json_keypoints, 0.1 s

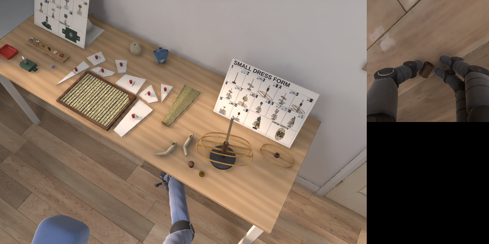R 737 -141 24, 0 1 -100, 91 42 1, 29, tips 0 -22 178, 15 33 178, -15 26 180. Base. Camera 28 -328 2087, 52 6 -85, 11 -99 0
{"arm": {"points": [736.6, -141.7, 143.6, 714.9, -151.4, 23.4, 759.5, -130.8, 23.7], "thumb": [0.0, -21.8, 177.6], "index": [15.2, 33.4, 177.8], "middle": [-15.2, 26.3, 179.6]}, "base": [0.0, 0.0, 0.000]}

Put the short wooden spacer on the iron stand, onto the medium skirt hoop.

{"arm": {"points": [735.1, -142.5, 140.5, 713.8, -151.6, 20.5, 756.0, -132.1, 20.6], "thumb": [0.0, -20.2, 177.4], "index": [15.2, 33.8, 177.9], "middle": [-15.2, 23.5, 180.4]}}
